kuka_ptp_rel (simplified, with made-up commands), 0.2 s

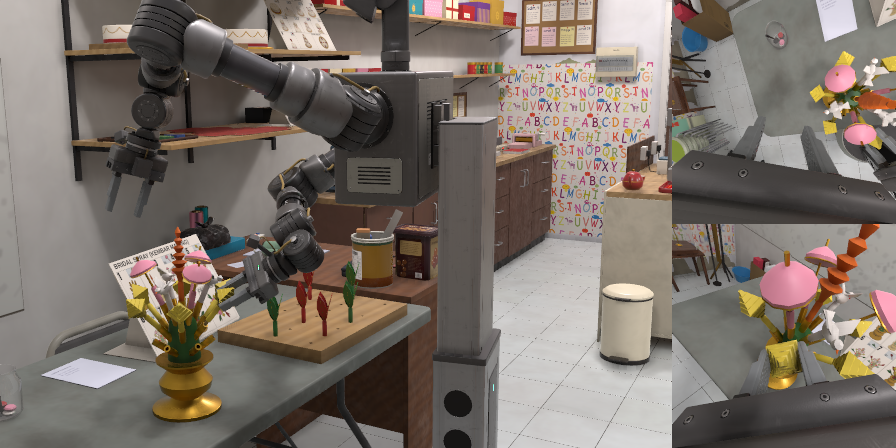R joints 56 -17 -114 92 -20 -95 92, 391 197 276, 82 27 -51, 52 -72 46, 37. L joints 125 39 -126 117 -71 0 -57, 534 342 498, 29 17 -94, -57 -76 -31, 51. Torso joints 934. Base. Camera -434 1707 769, 34 -92 -19, -94 -34 -2

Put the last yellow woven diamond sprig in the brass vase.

R: PTP_REL {A1 0.25, A2 -0.15, A3 -0.57, A4 -0.84, A5 0.22, A6 0.85, A7 0.44}
R: GRIP(0.0)
